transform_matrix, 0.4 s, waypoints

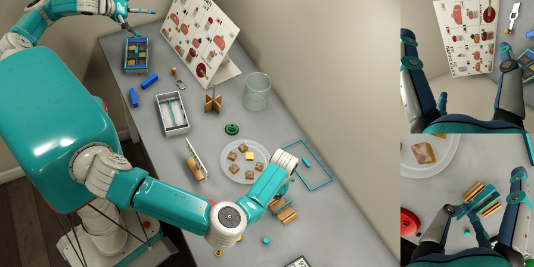R 472 -499 71, 1 0 -100, -9 -100 0, 0, tips 0 -6 123, 89 0 114, 0 5 123, -89 0 114. L 489 261 329, 81 -12 -57, -53 -56 -64, 126, tips 0 73 123, 96 0 108, 0 -73 123, -96 0 108. Base. Camera -82 -775 1272, 36 43 -83, 77 -63 1
right matrix: 0.996 -0.085 0.014 0.472 -0.085 -0.996 0.001 -0.499 0.014 -0.002 -1.000 0.071; gripper: 0.000; thumb: 0.000 -0.006 0.123; index: 0.089 0.000 0.114; middle: 0.000 0.005 0.123; ring: -0.089 0.000 0.114
left matrix: 0.244 -0.531 0.811 0.489 -0.820 -0.560 -0.120 0.261 0.518 -0.636 -0.572 0.329; gripper: 0.126; thumb: 0.000 0.073 0.123; index: 0.096 0.000 0.108; middle: 0.000 -0.073 0.123; ring: -0.096 0.000 0.108
base: 0.000 0.000 0.000

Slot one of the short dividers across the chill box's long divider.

right matrix: 0.995 -0.094 0.013 0.467 -0.094 -0.996 0.001 -0.428 0.013 -0.002 -1.000 0.142; thumb: 0.000 0.005 0.116; index: 0.080 0.000 0.119; middle: 0.000 -0.010 0.113; ring: -0.080 0.000 0.119
left matrix: 0.244 -0.531 0.811 0.489 -0.820 -0.560 -0.120 0.262 0.518 -0.636 -0.572 0.329; index: 0.097 0.000 0.108; ring: -0.097 0.000 0.108
base: 0.000 0.000 0.001
